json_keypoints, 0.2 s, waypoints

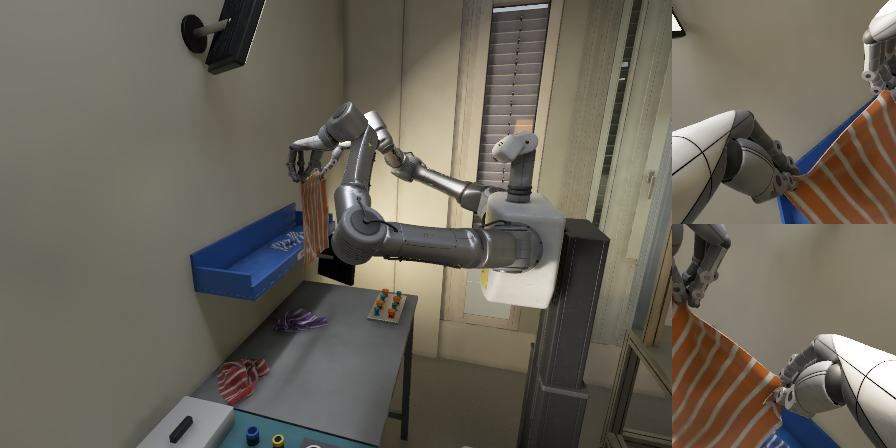R 674 -32 643, 30 8 -95, 92 24 31, 0, tips 19 55 132, 25 68 135, 7 58 137, -11 57 132. L 673 163 660, 31 -4 -95, -94 13 -31, 0, tips 17 -43 135, 26 -53 135, 6 -53 136, -11 -52 131. Base. Camera 216 1178 831, 31 -91 -28, -95 -32 -1
{"right": {"points": [638.1, -41.3, 756.8, 665.3, -34.3, 639.7, 683.6, -29.4, 646.0], "thumb": [19.4, 54.9, 132.3], "index": [24.8, 68.2, 135.5], "middle": [6.9, 57.8, 136.6], "ring": [-11.4, 56.6, 131.5]}, "left": {"points": [636.6, 168.6, 774.2, 664.0, 164.6, 657.0, 682.8, 162.0, 663.2], "thumb": [17.2, -42.7, 134.7], "index": [26.0, -53.1, 135.4], "middle": [5.7, -52.6, 136.1], "ring": [-11.2, -51.6, 131.4]}, "base": [0.0, 0.0, 0.000]}

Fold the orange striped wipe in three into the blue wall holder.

{"right": {"points": [638.5, -41.5, 756.6, 664.5, -34.6, 639.2, 683.7, -29.4, 645.6], "thumb": [20.9, 69.1, 125.1], "index": [23.5, 56.5, 131.8], "middle": [6.5, 49.7, 132.3], "ring": [-11.4, 57.6, 131.6]}, "left": {"points": [636.6, 168.9, 774.2, 664.0, 165.0, 657.0, 682.8, 162.4, 663.2], "thumb": [19.6, -65.7, 125.3], "index": [21.6, -39.5, 129.5], "middle": [5.6, -45.2, 132.2]}, "base": [-0.2, 0.0, 0.000]}
